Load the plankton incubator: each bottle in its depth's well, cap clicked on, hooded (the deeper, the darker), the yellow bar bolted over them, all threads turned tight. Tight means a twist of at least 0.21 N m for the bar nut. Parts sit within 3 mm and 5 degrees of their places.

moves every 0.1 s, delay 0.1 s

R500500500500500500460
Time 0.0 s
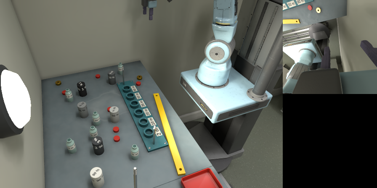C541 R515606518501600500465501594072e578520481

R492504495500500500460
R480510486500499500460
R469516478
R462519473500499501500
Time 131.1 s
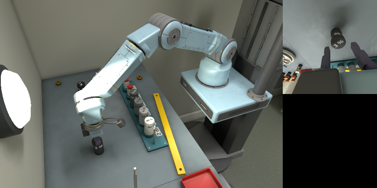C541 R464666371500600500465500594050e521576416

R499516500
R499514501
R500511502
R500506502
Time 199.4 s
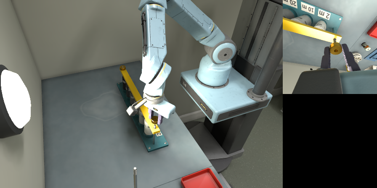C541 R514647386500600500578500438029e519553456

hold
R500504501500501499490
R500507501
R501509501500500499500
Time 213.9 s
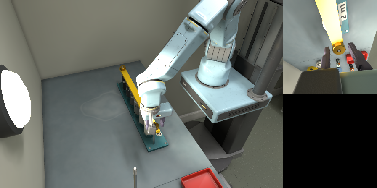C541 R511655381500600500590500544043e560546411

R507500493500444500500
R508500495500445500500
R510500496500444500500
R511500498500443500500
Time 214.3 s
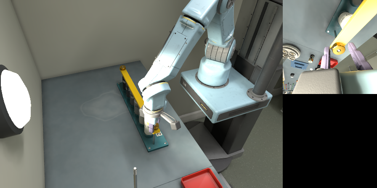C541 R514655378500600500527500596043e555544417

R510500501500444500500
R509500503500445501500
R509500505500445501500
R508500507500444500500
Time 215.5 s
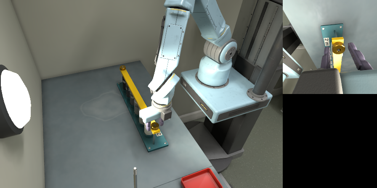C541 R520655387500600500423501436043e538542438

R492500505500446500500
R490500503500447500500
R490500501500446500500
R490501499500446500500
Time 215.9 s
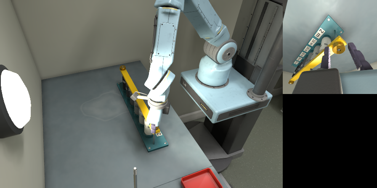C541 R517655388500600500494500400043e531545444

R491500497500446500500
R493500495501447500500e478517512
R496500494501460500500e480516510
R499501494500475500500
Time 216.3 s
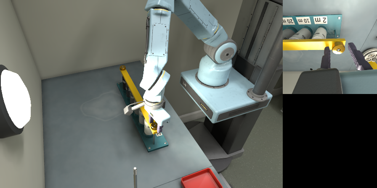C541 R513655387500600500566500425043e522551449

R501500496500487500500
hold
hold
hold
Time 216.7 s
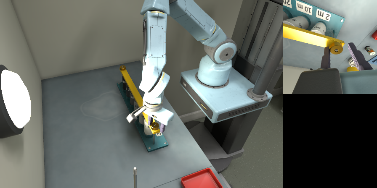C541 R513655386500600500577500437043e521552449

R500500500500500500478
hold
hold
hold
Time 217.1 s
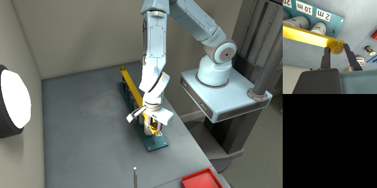C541 R514655385500600500577500437029e521552449

hold
hold
R500500502500510500500e506495497
R502500503500530500490e515488491
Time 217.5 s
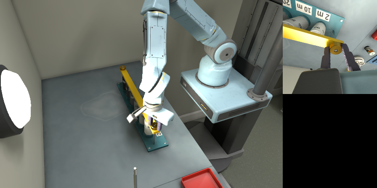C541 R514655386500600500574500433029e522552448

R504500504500547500500
R505500503500553500500
R506500502500554500500
R506500501500555500500
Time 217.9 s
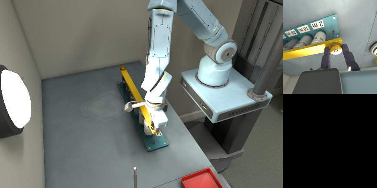C541 R516655387501600500509500400029e529547444

R506500500500555500500
R506500498500556500500
R506500497500557501500
R505500495500558501500
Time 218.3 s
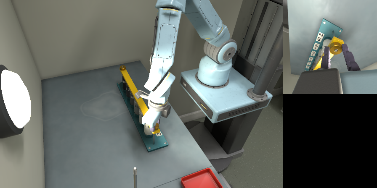C541 R519655386501600500432501427029e537543438

R504500494500558500500
R502500493500560500500
R501500493500560500500
R499500493500560500500
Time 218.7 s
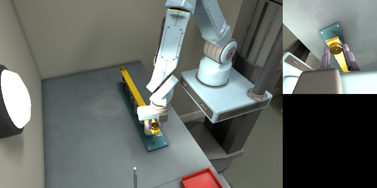C541 R520655383501600500400501506029e544542431

R497500493500560500500
R496500494500560500500
R495500495500559500500
R493500496500560500500
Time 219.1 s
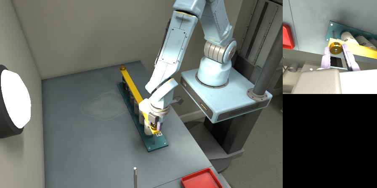C541 R518655380500600500442500581029e550542424

R493500497500560500500
R492500499500560500500
R492500501500560500500
R492500502500559500500
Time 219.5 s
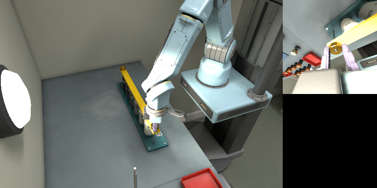C541 R515656380500600500528500596029e556543417

R493500504500559500500
R494500505500560500500
R495500506500560500500
R497500507500560500500
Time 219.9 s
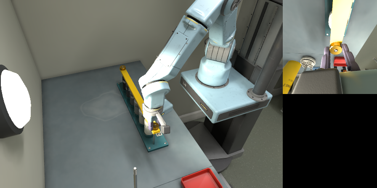C541 R513656382500600500592500538029e562545411

R498500508500559500500
R500500508500559499500
R502501508500559499500
R503501507500559500500
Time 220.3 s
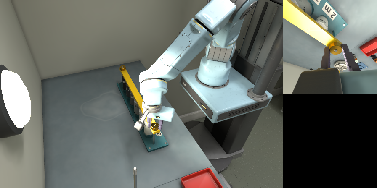C541 R513656385500600500588500452029e569548405

R505501506500559500500
R504501504500545500500
R502500502500520500500
hold
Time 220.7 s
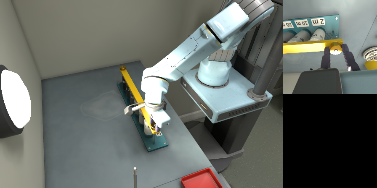C541 R515655387500600500543500410029e576552399

hold
R500500500500500500514
hold
R500501500
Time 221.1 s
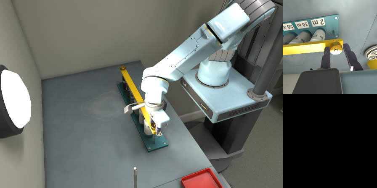C541 R514655387500600500543500410043e576552399

hold
R499500500500496500500
R497500501500485500500
R494500502500471500500
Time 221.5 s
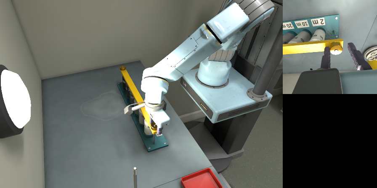C541 R514656387500600500551500414043e575551400

R493500499500458500500
R493499495500449500500
R495499492500446500500
R496499490500446500500
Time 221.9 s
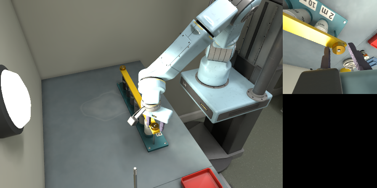C541 R511656385500600500595500468043e567548406

R499500490500445500500
R501500490500445500500
R504500491500445500500
R505500491500445500500
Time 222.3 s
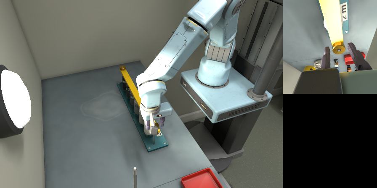C541 R511656381500600500587500549043e560546411

R507499492500445500500
R508499494500446500500
R509500496500445500500
R510501498500446500500
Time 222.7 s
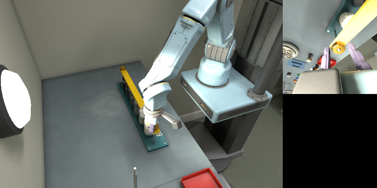C541 R515655378500600500523500597043e555544416

R510500501500445500500
R510500503500444500500
R509500504500446500500
R508500506500446500500
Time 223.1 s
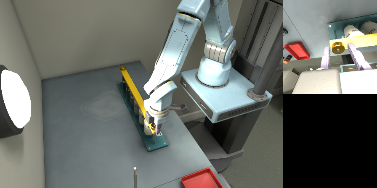C541 R519656379501600500444500583043e551542422

R507500508500445501500
R505500509500445501500
R503500509500445500500
R501500510500445500500
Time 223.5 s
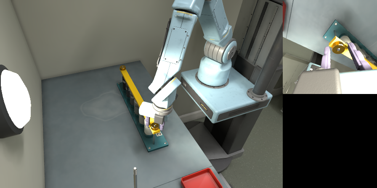C541 R521655383500600500401500515043e546541429

R499500510500445500500
R497500509501445500500
R495500509501445500500
R494500508500444500500
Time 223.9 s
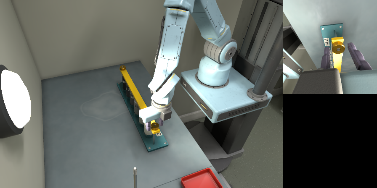C541 R520655387500600501422500437043e539542437

R492500507500445500500
R491501504500445500500
R490500501500446500500
R491500499500449500500
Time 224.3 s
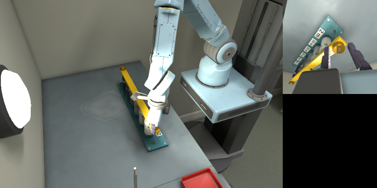C541 R517655388500600500494500400043e531545444

R494500497501462500500
R497500495501475500500
R499500496500489500500
R500501499500497499500
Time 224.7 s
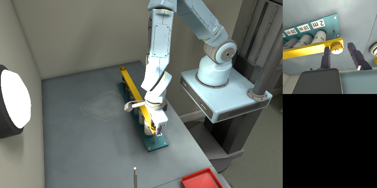C541 R515655387500600500534500406043e528548445

hold
R500500500
R500499500500500500478
hold
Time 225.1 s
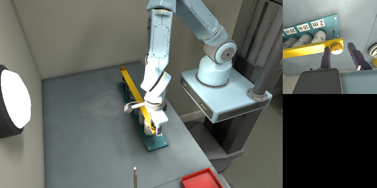C541 R515655387501600501534500406041e527548445

hold
hold
hold
hold
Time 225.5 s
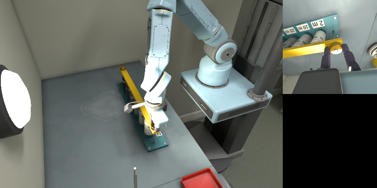C541 R515655387501600500534500406029e527548445

R500500501500504500500
R503501502500523500500
R505501502500543500500
R507501501500553500500
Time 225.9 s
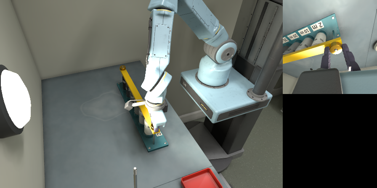C541 R516655387501600500503500400029e530546443

R507501499500556501500
R506501498500557501500
R506501496500557500500
R505501495500557500500
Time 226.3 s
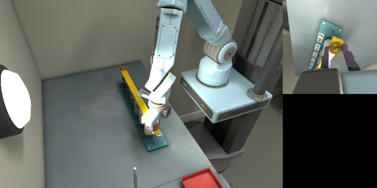C541 R519655386500600500428501431029e537543437

R503501494500557500500
R502501493500557500500
R500501493500558500500
R499501493500557500500
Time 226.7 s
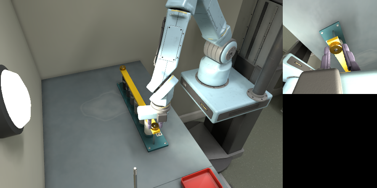C541 R520656383500600500400500510029e544542430

R497501493500557500500
R495501494500557500500
R494501495500557500500
R493501496500558500500
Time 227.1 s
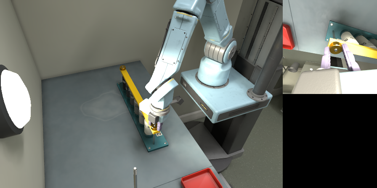C541 R519656380500600500442500581029e550542423

R492501497500557500500
R492501499500557500500
R492501501500557500500
R492501502500557500500
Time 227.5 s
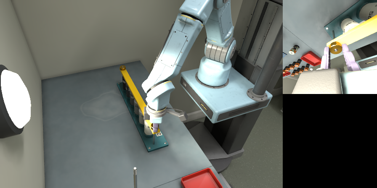C541 R516656380500600500524499597029e556543417

R492501504500557500500
R493501505500557500500
R494501507500557500500
R496501508500558500500
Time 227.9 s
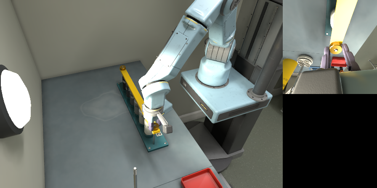C541 R513656382500600500589500546029e561545411

R497501508500556500500
R499501507500550500500
R500501506500540500500
R501501505500537500500
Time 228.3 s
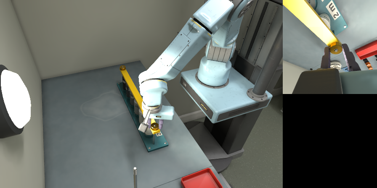C541 R513656384500600500597500475029e567547406

R501501505500535500500
R501501504500536500490
R502501504500536499500
R503500504501536499500
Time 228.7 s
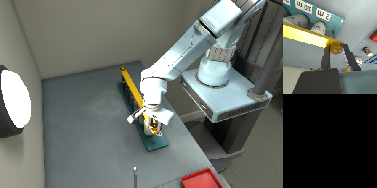C541 R513656386500600500571499430029e572549402

R503500503501535500500
R502500502500524500500
R501501501500511500500
hold
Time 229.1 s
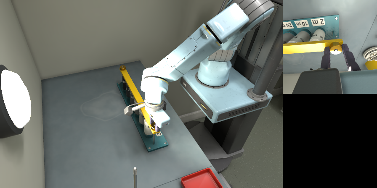C541 R514656387500600500545500411029e576552399

hold
R501501501500515500500
R503501502500526500500
R502501501500520500500
